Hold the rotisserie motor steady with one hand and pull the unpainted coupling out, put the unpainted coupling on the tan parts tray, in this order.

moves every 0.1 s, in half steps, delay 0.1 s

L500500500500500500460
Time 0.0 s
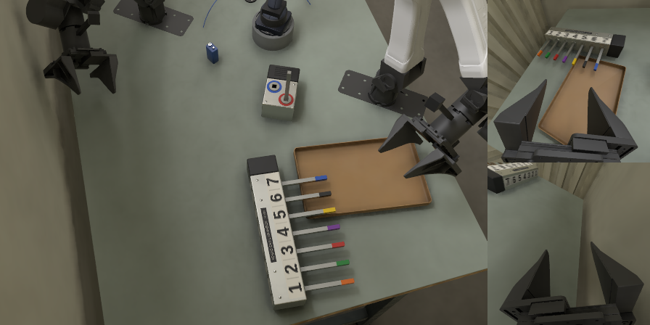C562 R421715406520534408435435461075 L561719361429552453460525588075

R508496497499498504500 L496496501494508497460
R521490491501494508500 L491488505483518492460
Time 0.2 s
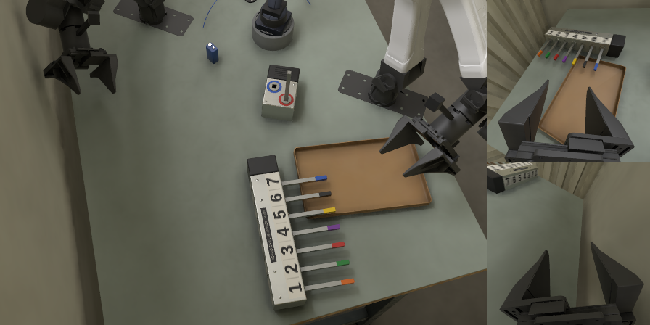C562 R421714406521534408435435461075 L561719361429552454460524588057

R541486481504488517500 L481478509468536483500
R562480472507482523500 L468464514453554477500
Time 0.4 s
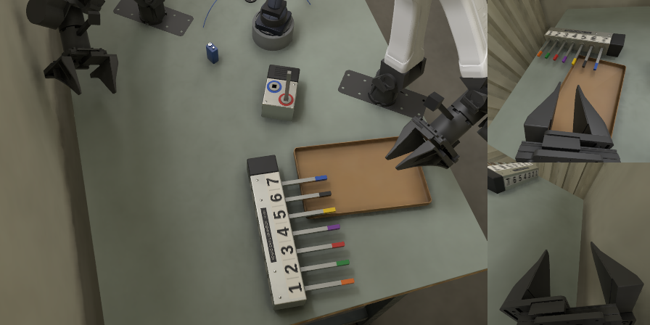C562 R423714406522534409436434460075 L560719362428552454464528589028

R579478467510478532500 L455454520435570473500
R590480464513476538500 L444450527421584473500
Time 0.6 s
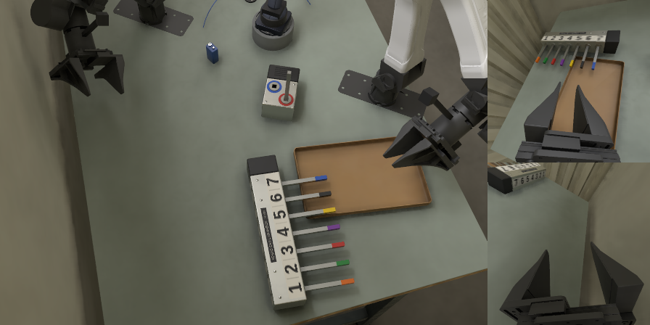C562 R427713404525536410441432456075 L558717362426552457474537589028

R603492470521478541500 L439456534412592478500
R612510479526478544500 L436462540405598483500
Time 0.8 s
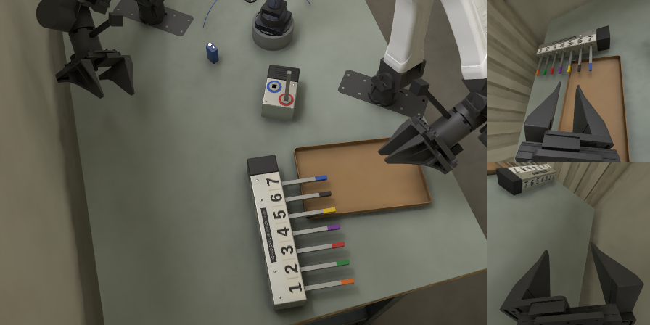C562 R435710401529538412450428452075 L555714363423551463494553585028

R614522494532480547500 L438470540403598489500
R609532503534482549500 L444478541400598494500
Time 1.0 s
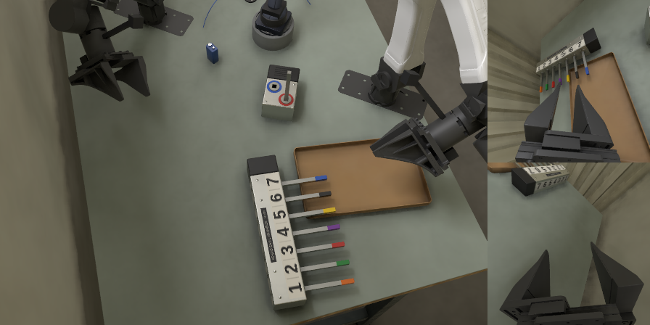C562 R448710399534546418463426444075 L549711366417548474520571568028

R603536516533482553500 L448482541397598500500
R599536528530482559500 L452488540396598504500
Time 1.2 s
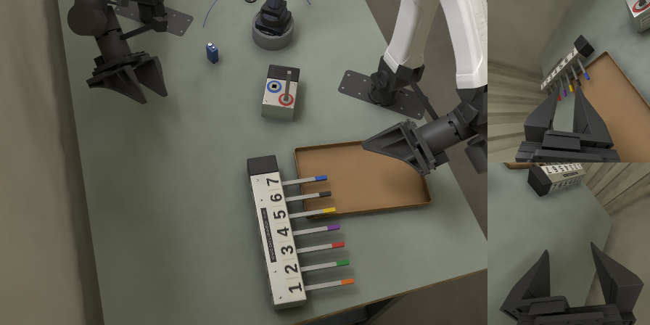C562 R455711399534553422472427438075 L546711368413546481531580552028

R595534541527480564500 L454492542394598507500
R590528549520476571500 L455494544391596511500
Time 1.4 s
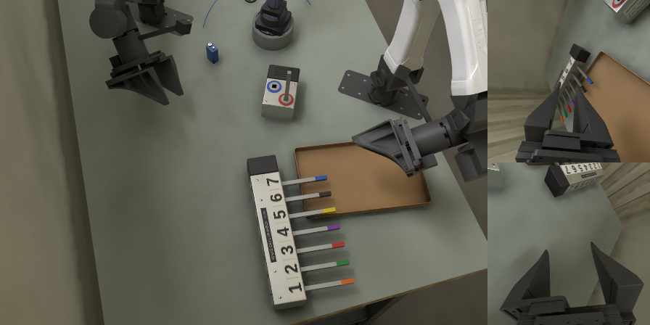C562 R465713401534561428484429432075 L543710371410544491540588525028

R585520558514472577500 L457496547391596513500
R578512561507470582500 L459496547391594517500
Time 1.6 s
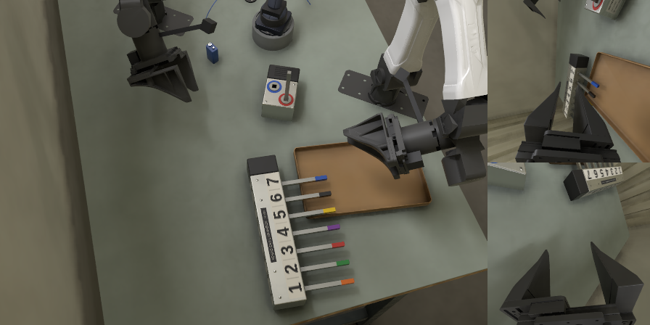C562 R476715406530570435504431428075 L539710375409542505541590488028

R574510563500466585500 L460496553393594517500
R571514558494464588500 L462492557391594517500
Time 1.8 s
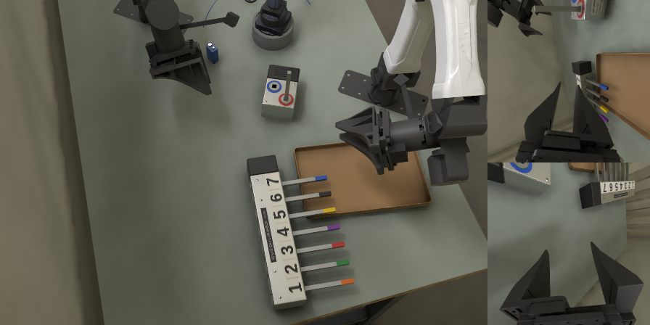C562 R483714409527573437518432429075 L537711378410541513535587466028

R570520552488462589500 L462490567389592515500
R570520546482462586500 L465490576385590510500
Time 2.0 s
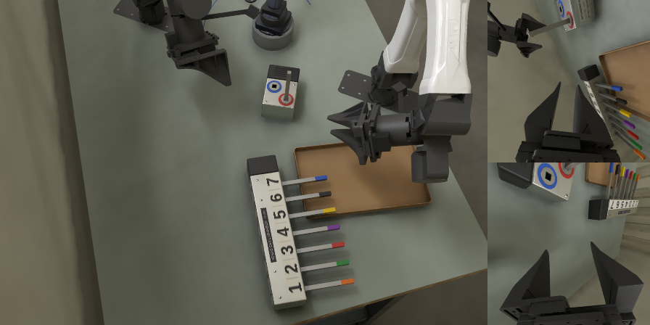C562 R491714414521576439536436433075 L533711382412541523522579442028

R569518538477464578500 L469494580386584508500
R567512529474466569500 L471502581394574506500
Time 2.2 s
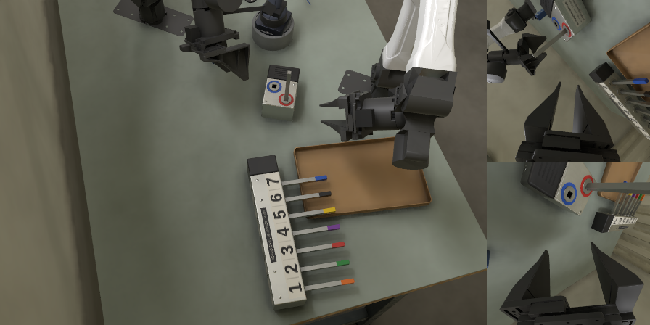C562 R498716419514577438555442440075 L530709388416546530504561421028

R558506522476472557500 L474512573406562507500
R546502517477476547500 L475518561422550507500
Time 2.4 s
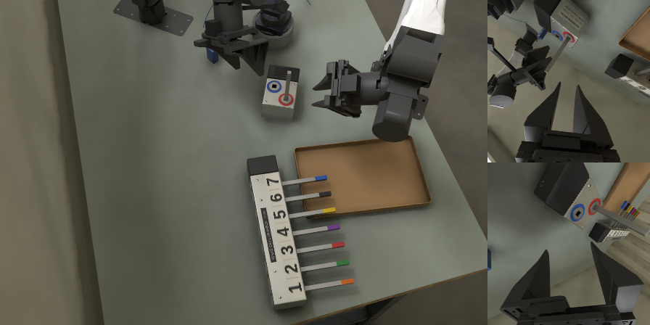C562 R505717422510576436568448448075 L528708395421551534486539409028

R535500511481482536500 L476518541438536508500
R523498507484488528500 L478518527455526506500
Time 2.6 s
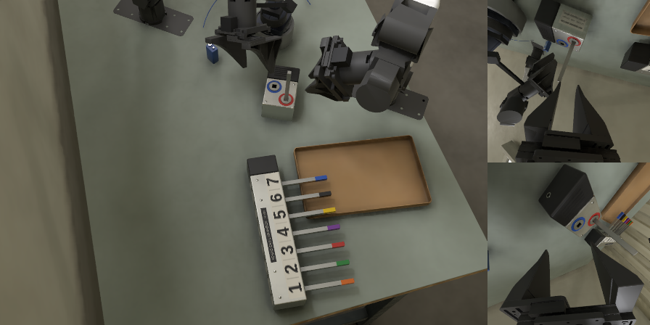C562 R509718424507574433576452455075 L526708401424555535472520406028

R514498502487492520500 L482516512469514504500
R508496499 L488514502482508501500
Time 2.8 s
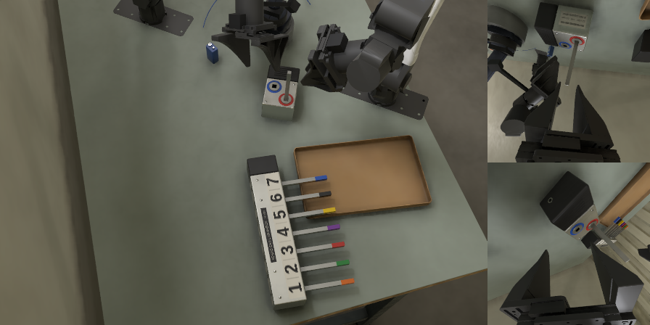C562 R511718425505572431579455459075 L524708405425557535464509407028

R506496497492496511500 L493512495488502500500
hold
